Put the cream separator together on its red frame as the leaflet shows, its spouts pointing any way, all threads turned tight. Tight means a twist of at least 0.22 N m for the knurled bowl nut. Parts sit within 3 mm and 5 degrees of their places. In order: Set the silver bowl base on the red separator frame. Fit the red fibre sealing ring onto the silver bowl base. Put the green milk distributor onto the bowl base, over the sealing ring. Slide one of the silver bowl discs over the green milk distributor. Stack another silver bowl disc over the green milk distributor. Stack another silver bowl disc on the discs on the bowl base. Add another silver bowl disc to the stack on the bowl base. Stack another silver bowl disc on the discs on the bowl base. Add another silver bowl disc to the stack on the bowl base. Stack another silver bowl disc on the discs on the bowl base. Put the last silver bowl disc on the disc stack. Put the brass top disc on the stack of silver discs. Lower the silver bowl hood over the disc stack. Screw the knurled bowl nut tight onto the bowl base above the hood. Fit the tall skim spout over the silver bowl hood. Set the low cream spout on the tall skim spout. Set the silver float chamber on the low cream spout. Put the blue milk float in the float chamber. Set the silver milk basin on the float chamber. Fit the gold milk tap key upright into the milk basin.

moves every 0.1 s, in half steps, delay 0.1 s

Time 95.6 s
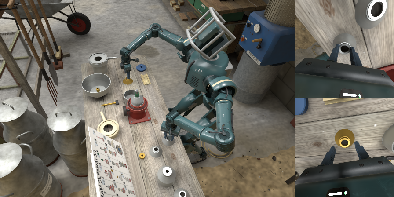C547 R461767561500600500534500406060e516696610 L533778422500600500409500542033e585701373

hold
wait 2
L500482500
L498462504
L483442517
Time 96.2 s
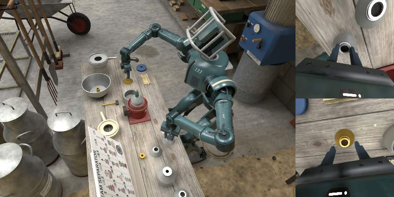C547 R461767561500600500534500406060e516696609 L534777422500600500409500542033e586701373

L465432531502502499500e458468514
L446424545502504499500e437460522
L437422556500506500500e424458531
L435422560e419458542
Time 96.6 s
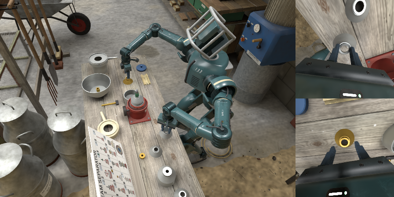C547 R461767561500600500534500406060e516696609 L525761430500600500410500544033e574692377

L432422560500504500500e424452549
L432422560500504500500
L432422560500504500500
L434422562500504500500
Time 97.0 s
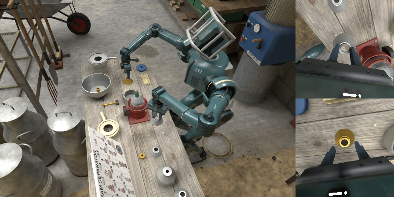C547 R461767561500600500534500406060e516696609 L512746441500600500411500546033e561685385

L432422560501506502500
L432422560501506502500
L434424559500504500500
L440430554500504500500
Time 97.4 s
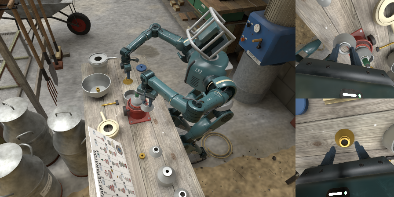C547 R461767561500600500534501406060e516696609 L497729454501600500413500549033e548677399

L447440546
L462456533501502502500
L474472522
L487486510
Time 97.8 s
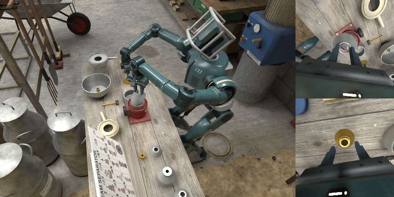C547 R461767561500600500534500406060e516696609 L486716464501600501414500551033e540672414

hold
hold
L500502500
hold
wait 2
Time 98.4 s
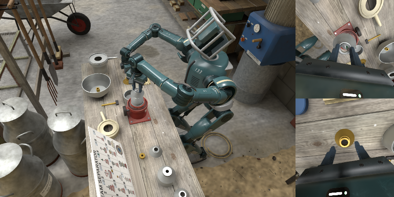C547 R461767561500600500534500406060e516696609 L484714465500600501414500551033e539672416

L500502520
L497506540
L493520555e484498539
L493536555
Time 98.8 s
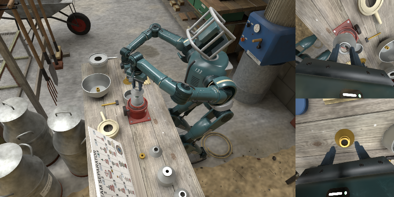C547 R461767561500600500534500406060e516696609 L483717472500600501414500552033e537672421

L496554535
L498566514
L498560501
L499546498
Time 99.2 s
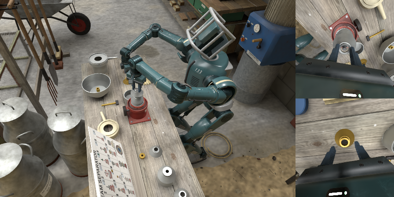C547 R461767561500600500534500406060e516696609 L483728477500600501414500552033e535675423

L500540500
L500538500
L500534500
L500524500
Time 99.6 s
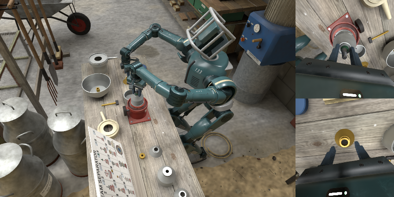C547 R461767561500600500534500406060e516696609 L483736477500600501414500551033e534680421

L500514500
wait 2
L500502500
L500502500500500500513
hold
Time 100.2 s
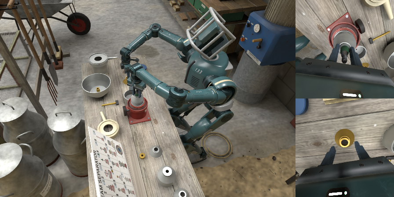C547 R461767561500600500534500406060e516696609 L483738477500600501414500551033e533681421

hold
hold
hold
hold
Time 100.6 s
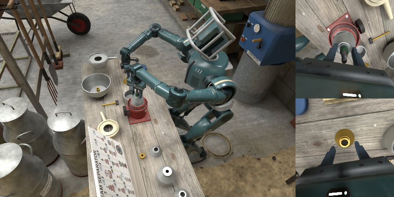C547 R461767561500600500534500406060e516696609 L483738477500600501414500551046e533681421

hold
hold
L500480500
L499462496500500500514
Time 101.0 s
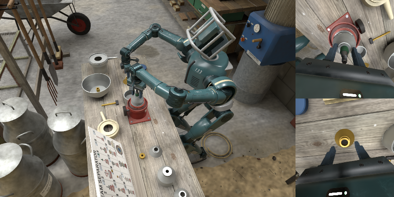C547 R461767561500600500534500406060e516696609 L483739477500600501414500551046e533681421

L492470479500498500500
L484494457500494500500
L474518435500492500500
L468534417500490500500
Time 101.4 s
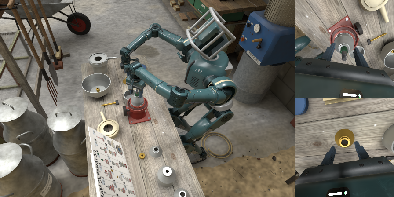C547 R461767561500600500534500406060e516696609 L481734473500600501413500550060e534679419

L463546403500486500500
L464550395500484500500
L481552390500484500500e522522452
L502552389498486501500
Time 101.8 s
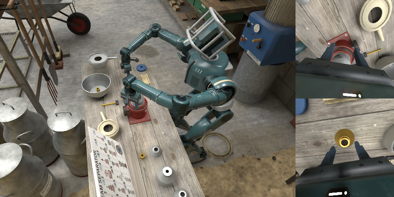C547 R461767561500600500534500406060e516696610 L474743453500600501409500541060e537686411

L529552394498486501500
L554550401500486500500
L572544412500486500500
L586542421500488500500
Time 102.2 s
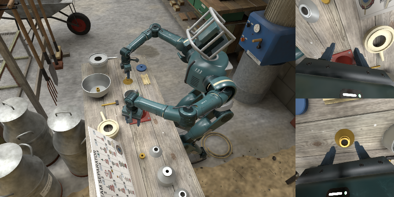C547 R460767561500600500534500406060e516696610 L480754430500600500405500531060e546690396

L591540425500490500500
L593538427499490498500
L584536433499490498500e588512450
L573532441499490498500e577510463
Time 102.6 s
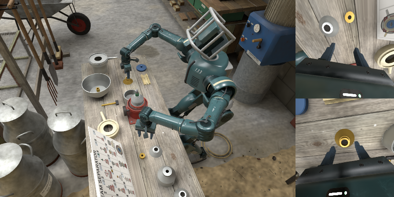C547 R461767561500600500534500406060e516696609 L501763412500600500403500522060e570694378

L555524457500492500500
L536516471500496500500
R500500500 L518506487
hold
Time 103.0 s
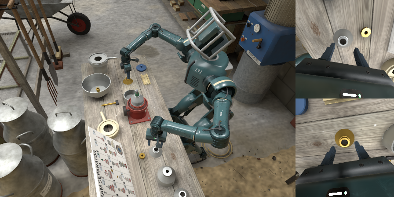C547 R461767561500600500534500406060e516696609 L512768403500600500402499518060e580696374

hold
hold
hold
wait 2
L499516498
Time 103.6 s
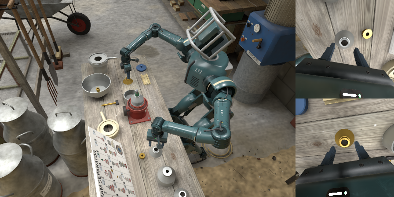C547 R461767561500600500534500406060e516696610 L512768403500600500402500518060e580696374

L500530497500498500491
L500540497
L502538499
L500532500
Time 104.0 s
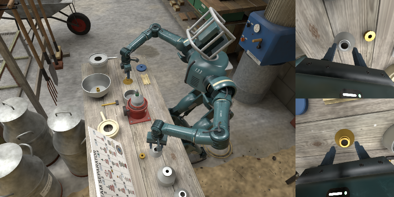C547 R461767561500600500534500406060e516696610 L512774403500600500401500517051e579698374

L500522500
L500512500
hold
hold
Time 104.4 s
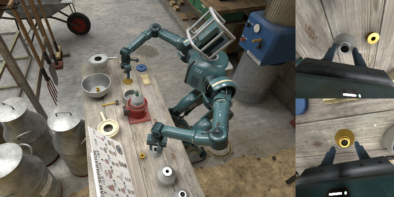C547 R461767561500600500534500406060e516696610 L512778403500600500401500517051e578700375

L498498501500500500473
hold
L500500500
hold
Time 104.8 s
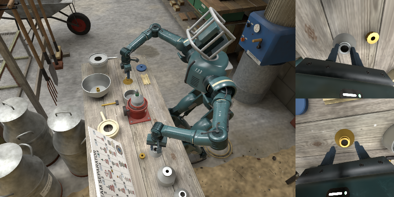C547 R461767561500600500534500406060e516696610 L512778403500600500401500517033e578700375

hold
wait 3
L500482500
L499460506
L491440524
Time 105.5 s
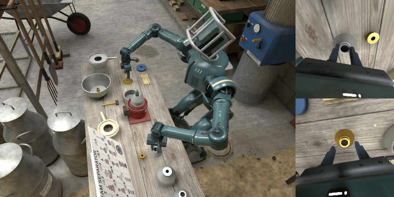C547 R461767561500600500534500406060e516696610 L512777403500600500401500517033e578700375

L484432546500502500500e474470512
L477426569499504498500e460460520
L473424582499504498500
L471424589500504500500
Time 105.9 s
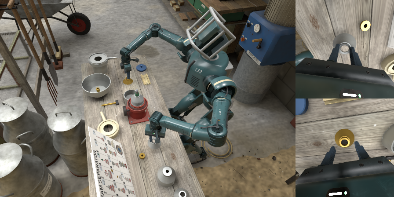C547 R461767561500600500534500406060e516697610 L508761414500600499402500519033e571692378

L471422591503504500500
L472422590502504499500
L471422589500506500500
L469422590500506500500e444454556
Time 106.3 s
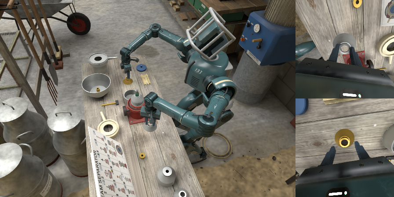C547 R461767561500600500534500406060e516696610 L503746431500600500402500521033e561686385

L469424590500504500500e448452564
L472424590500504500500e451456568
L471424589500504500500e455462570
L473428582501504502500e462464570
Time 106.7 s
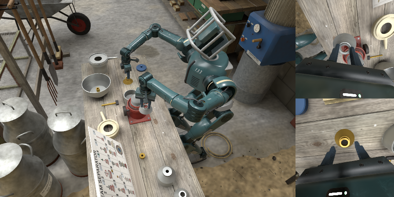C547 R461767561500600500534500406060e516696609 L495727453501600500403501525033e547674402

L478440571501504502500e470470564
L484456552
L488472534500502500500
L493486515
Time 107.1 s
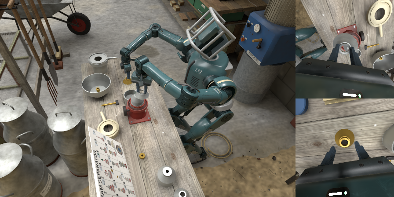C547 R461767561500600500534500406060e516696609 L491716465500600500404500527033e543669412

L498496504
hold
hold
hold
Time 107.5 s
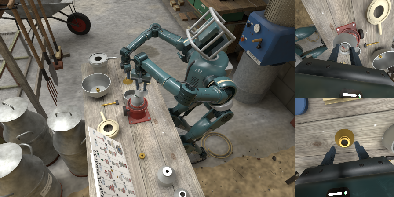C547 R461767561500600500534500406060e516696609 L490715467500600500404500528033e542669414

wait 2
L491502514
L478504531
L468516544
L468530544
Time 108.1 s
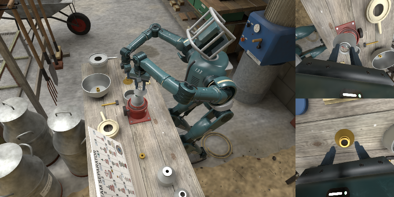C547 R461767561500600500534500406060e516696609 L487715472500600500404500528033e538670420

L477550529
L490562513
L497560502
L499548498
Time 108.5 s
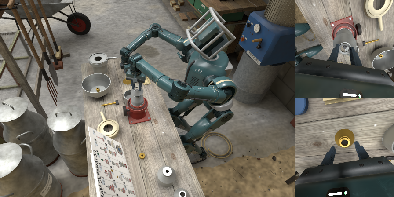C547 R461767561500600500534500406060e516696609 L483726477500600500404500528033e535675423

L499538498
L500534500
L500528500
L500522500
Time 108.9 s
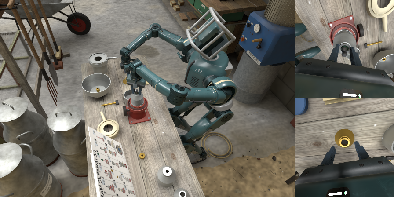C547 R461767561500600500534500406060e516696609 L483734477500600500404500528033e534678422

L500514500
hold
hold
L500500500502500499513
